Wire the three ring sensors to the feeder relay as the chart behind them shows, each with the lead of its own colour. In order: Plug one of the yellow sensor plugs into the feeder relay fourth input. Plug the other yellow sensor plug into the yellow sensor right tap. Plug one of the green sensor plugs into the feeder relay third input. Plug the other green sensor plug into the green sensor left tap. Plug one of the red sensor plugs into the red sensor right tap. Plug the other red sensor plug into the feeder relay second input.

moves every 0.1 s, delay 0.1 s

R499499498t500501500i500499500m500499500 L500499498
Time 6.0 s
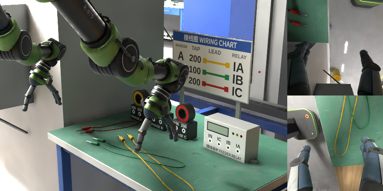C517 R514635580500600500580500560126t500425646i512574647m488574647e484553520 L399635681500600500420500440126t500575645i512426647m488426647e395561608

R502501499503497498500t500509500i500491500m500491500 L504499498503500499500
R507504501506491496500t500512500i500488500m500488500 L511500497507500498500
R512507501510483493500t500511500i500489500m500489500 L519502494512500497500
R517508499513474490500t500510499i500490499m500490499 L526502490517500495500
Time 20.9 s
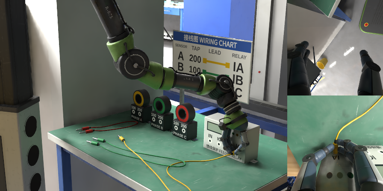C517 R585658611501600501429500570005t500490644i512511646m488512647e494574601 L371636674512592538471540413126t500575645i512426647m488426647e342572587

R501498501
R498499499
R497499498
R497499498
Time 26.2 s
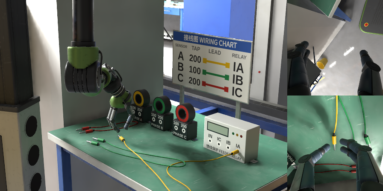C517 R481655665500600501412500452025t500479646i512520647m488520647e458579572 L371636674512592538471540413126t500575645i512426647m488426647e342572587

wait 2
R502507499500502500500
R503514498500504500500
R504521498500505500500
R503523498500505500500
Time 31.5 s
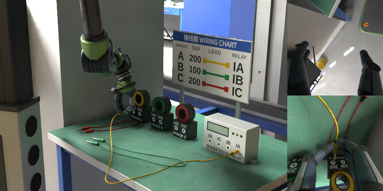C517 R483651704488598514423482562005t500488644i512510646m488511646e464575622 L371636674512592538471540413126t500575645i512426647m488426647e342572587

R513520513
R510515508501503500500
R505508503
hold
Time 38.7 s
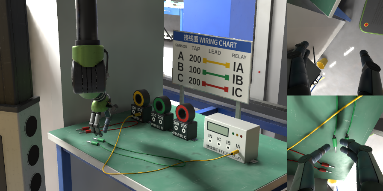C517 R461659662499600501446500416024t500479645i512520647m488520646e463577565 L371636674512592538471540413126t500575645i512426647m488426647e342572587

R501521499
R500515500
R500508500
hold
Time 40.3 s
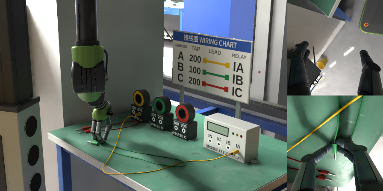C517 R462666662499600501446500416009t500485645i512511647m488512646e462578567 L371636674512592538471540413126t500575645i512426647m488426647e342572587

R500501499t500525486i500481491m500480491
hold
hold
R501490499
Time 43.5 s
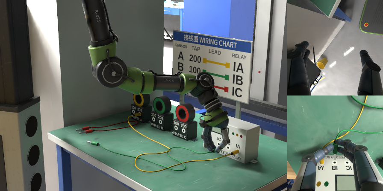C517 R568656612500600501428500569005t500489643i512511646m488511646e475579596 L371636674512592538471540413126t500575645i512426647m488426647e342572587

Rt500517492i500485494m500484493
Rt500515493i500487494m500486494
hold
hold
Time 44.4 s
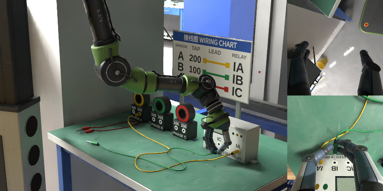C517 R570658614501600501427500568006t500489644i512511646m488511646e478579597 L371636674512592538471540413126t500575645i512426647m488426647e342572587

R512499510
R512499510
R513499510
R512499510
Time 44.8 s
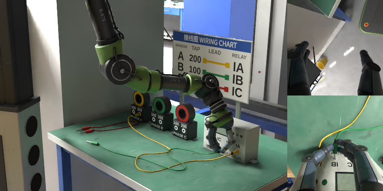C517 R574658617501600501426500567006t500489644i512511646m488511646e482577599 L371636674512592538471540413126t500575645i512426647m488426647e342572587

R513498512t500518491i500485493m500483492
R513498511t500520490i500483492m500481492
R514498512t500522488i500481491m500479490
R515498512
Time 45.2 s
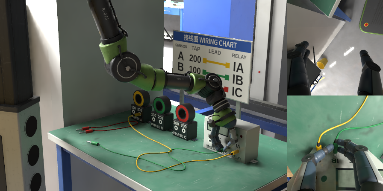C517 R576658619500600500426500567006t500489643i512512646m488511646e487576601 L371636674512592538471540413126t500575645i512426647m488426647e342572587

R511500509
hold
R505499504
R501499501
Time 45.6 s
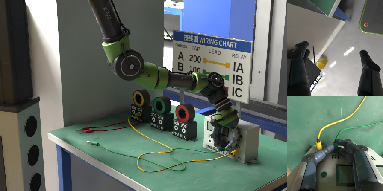C517 R578658620500600500426500567005t500489643i512512646m488511646e489575602 L371636674512592538471540413126t500575645i512426647m488426647e342572587

R499499499
R498499498
R497499498
hold
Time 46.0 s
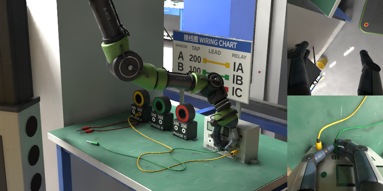C517 R578658620501600501426500567005t500489643i512512646m488511646e487576602 L371636674512592538471540413126t500575645i512426647m488426647e342572587

R498499499
Rt500517492i500485493m500484493
Rt500516493i500486494
Rt500518491i500484493m500482492
Rt500516492i500485493m500484493
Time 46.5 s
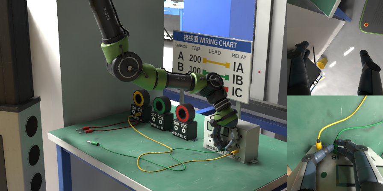C517 R578658620501600501426500567005t500489643i512511646m488511646e487576602 L371636674512592538471540413126t500575645i512426647m488426647e342572587

Rt500507497i500494497m500493497
Rt500497501i500503500m500503500
Rt500493502i500506500m500506500
Rt500492502i500506501m500506500
hold
Rt500498500i500502500m500502500
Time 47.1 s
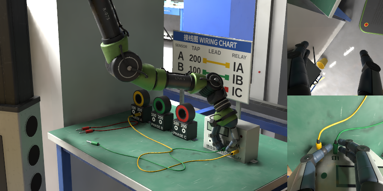C517 R577658620501600501426500567016t500483645i512516646m488516646e487576601 L371636674512592538471540413126t500575645i512426647m488426647e342572587

hold
R498493499t500498500i500503500m500503500
R496483497500499500500
R488475495500496500500i500502500m500502500
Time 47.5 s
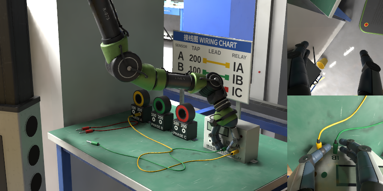C517 R577657620501600501426500567022t500480645i512519647m488519647e487576601 L371636674512592538471540413126t500575645i512426647m488426647e342572587

R477472493500491500500
R463479497500486501500
R450488507500481501500
R442496516500477502500
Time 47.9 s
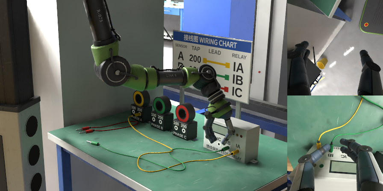C517 R570649618501600501419500559025t500479645i512520647m488520647e477579598 L371636674512592538471540413126t500575645i512426647m488426647e342572587

R438498519500475502500
R438497518500475503500
R439497517500475503500
R440497518500476503500
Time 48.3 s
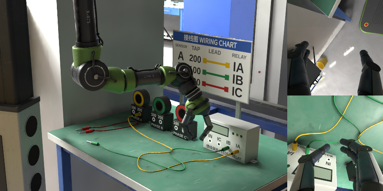C517 R549648625498600500406498534025t500479645i512520647m488520647e460581591 L371636674512592538471540413126t500575645i512426647m488426647e342572587

R441499519500476504500
R442499521499476504500
R442500522498475504500
R443500523497475504500
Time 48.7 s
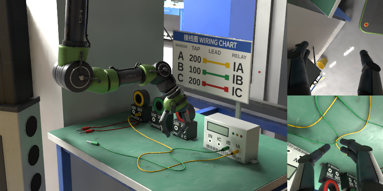C517 R529647631495600498400495506025t500479645i512520647m488520647e448580582 L371636674512592538471540413126t500575645i512426647m488426647e342572587

R443501523497475504500
R443501522498476503500
R442501521499476502500
R441501518501476501500
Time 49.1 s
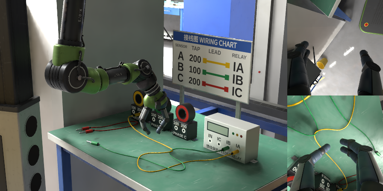C517 R510648639493599492403492478025t500479645i512520647m488520647e445578573 L371636674512592538471540413126t500575645i512426647m488426647e342572587

R441501516503475500500
R440501513504475500500
R439502513504476500500
R439501512505476500500
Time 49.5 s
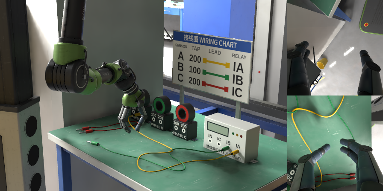C517 R490648644496600493413493451025t500479645i512520647m488520647e448575562 L371636674512592538471540413126t500575645i512426647m488426647e342572587

R439500512505476500500
R441499511506476500500
R444499511506477500500
R450505511505480501500
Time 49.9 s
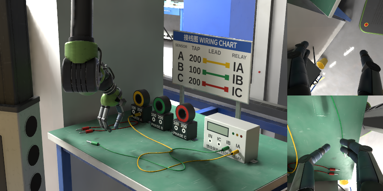C517 R470648648499600497430498428025t500479645i512520647m488520647e459573554 L371636674512592538471540413126t500575645i512426647m488426647e342572587

R458515512503485501500
R469521511501490501500
R481520509
R490513505
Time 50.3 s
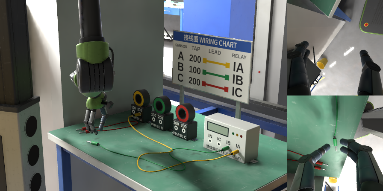C517 R457652652499600500444500417025t500479645i512520647m488520647e468574556 L371636674512592538471540413126t500575645i512426647m488426647e342572587

hold
hold
R500500500
R500500500
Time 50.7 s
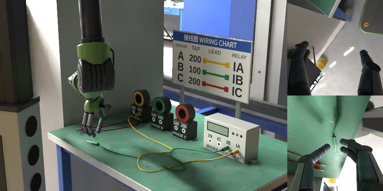C517 R456655653499600500444500417025t500479645i512520647m488520647e469574559 L371636674512592538471540413126t500575645i512426647m488426647e342572587

hold
R500502500
R501510501501499500500
R502520501
R502526501
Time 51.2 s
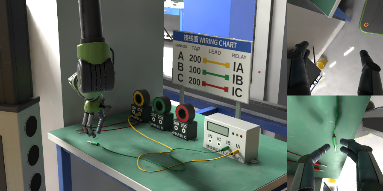C517 R456656653499600501444500417025t500479645i512520647m488520647e468575559 L371636674512592538471540413126t500575645i512426647m488426647e342572587

R501527500
R501521500
R501515500
R500508500
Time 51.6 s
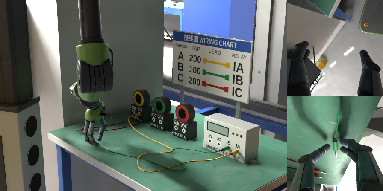C517 R456664653499600501445500417025t500479645i512520647m488520647e467575561 L371636674512592538471540413126t500575645i512426647m488426647e342572587

hold
hold
Rt500504500i500497500m500496500
Rt500505500i500496500m500495500
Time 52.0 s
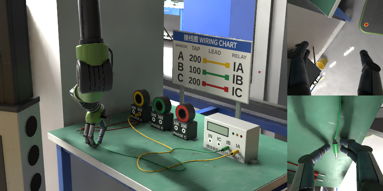C517 R456666653499600501445501417024t500479645i512520646m488520647e467576562 L371636674512592538471540413126t500575645i512426647m488426647e342572587

hold
Rt500505500i500496500m500495500
Rt500505500i500496500m500495500
Rt500505500i500496500m500495500
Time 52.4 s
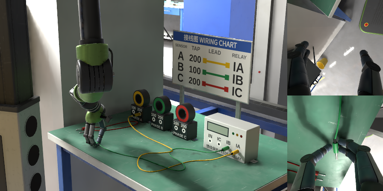C517 R456666654499600501445501416014t500484645i512516646m488515647e467576562 L371636674512592538471540413126t500575645i512426647m488426647e342572587

Rt500505500i500496500m500495500
Rt500499500i500496500m500500499
Rt500505498i500497499m500495498
Rt500516493i500490496m500488495
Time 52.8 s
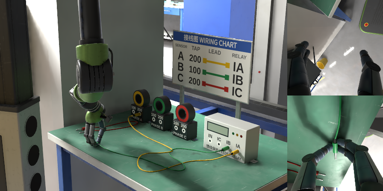C517 R456666654499600502445501416011t500486646i512513647m488513647e467576562 L371636674512592538471540413126t500575645i512426647m488426647e342572587

Rt500525487i500483492m500481492
Rt500526485i500481490m500479490
Rt500524486i500480491
Rt500523487m500479490
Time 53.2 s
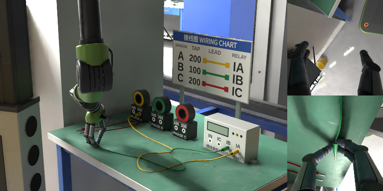C517 R456666654499600501445500416006t500489644i512512646m488512646e467576562 L371636674512592538471540413126t500575645i512426647m488426647e342572587

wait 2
R501491500
R502481501500502500500
R505471504500507500500t500520490i500482492m500480491
R509467507500514500500t500515493i500486494m500484493
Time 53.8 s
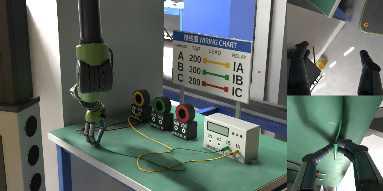C517 R456664654499600501445500417006t500489644i512512646m488512646e467575561 L371636674512592538471540413126t500575645i512426647m488426647e342572587

R516468513500523500500
R522472518500531500500t500517492i500485493
R527478523499536500500t500520490i500483492m500482491
R529484525499538500500t500522488i500481491m500480490
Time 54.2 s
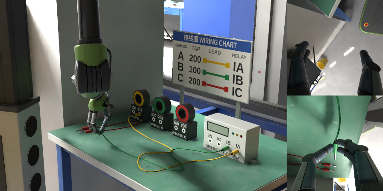C517 R461653657499600502428500431006t500489644i512512646m488512646e465576562 L371636674512592538471540413126t500575645i512426647m488426647e342572587

R531490527499538499500t500523488i500480491m500479490
R532495527500538499500i500480490
R533497528500538499500
R534498527500539499500
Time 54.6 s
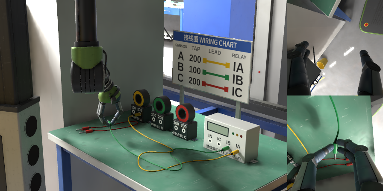C517 R471649666499600502405500469006t500489644i512512646m488511646e461579575 L371636674512592538471540413126t500575645i512426647m488426647e342572587

R534498527499539499500
R534498527499538499500
R533498527500538500500
R532498527500537500500
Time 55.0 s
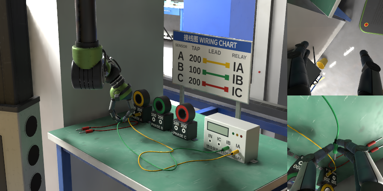C517 R482649675500600501401500513006t500489644i512512646m488511646e460581591 L371636674512592538471540413126t500575645i512426647m488426647e342572587

R530499524500534500500
R527500522499529499500t500518492i500484493m500483493
R524506519499524499500
R522512518500518499500t500515493i500486494m500485493
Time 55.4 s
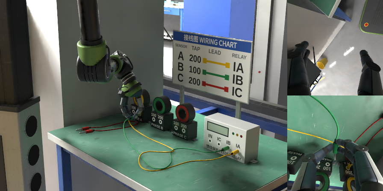C517 R493649684500600501414500551006t500489644i512512646m488511646e463579608 L371636674512592538471540413126t500575645i512426647m488426647e342572587

R520518516500513500500t500516493
R518521514500508500500t500519491i500484493m500483492
R514518511500505500500t500521489i500482492m500481491
R509513507t500523488i500480491m500479490
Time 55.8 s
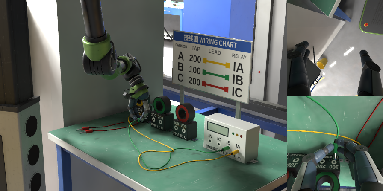C517 R500654690501600501425500566006t500488644i512512646m488511646e467576620 L371636674512592538471540413126t500575645i512426647m488426647e342572587

R505507503
Rt500521490i500482492m500481491
R500500500t500516493i500487494m500485493
hold
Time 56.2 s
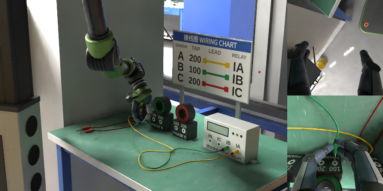C517 R503658692501600500426501567006t500488644i512511646m488511646e468574624 L371636674512592538471540413126t500575645i512426647m488426647e342571587

hold
hold
R502499502500499501500
R504499504
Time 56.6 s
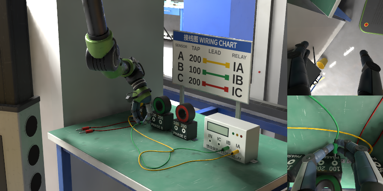C517 R503658692501600501426501567006t500488645i512511646m488511646e468574624 L371636674512592538471540413126t500575645i512426647m488426647e342571587

R508499507500499501500
R510499508
R512499509500499500500
R512499510
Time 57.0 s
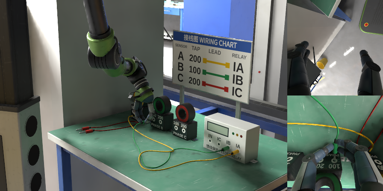C517 R505658694500600500425500567006t500488645i512511646m488511646e470573627 L371636674512592538471540413126t500575645i512426647m488426647e342572587

R513499510
R513499510
R514498511t500519491i500484492m500483492
R513499511t500521489i500482491m500481491
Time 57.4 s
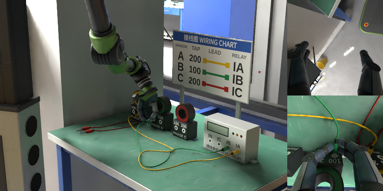C517 R509658697500600500425500566006t500488645i512512646m488511646e472570632 L371636674512592538471540413126t500575645i512426647m488426647e342571587

R514498512t500523488i500480490m500479490
R514499513t500524486i500481491m500480490
hold
hold
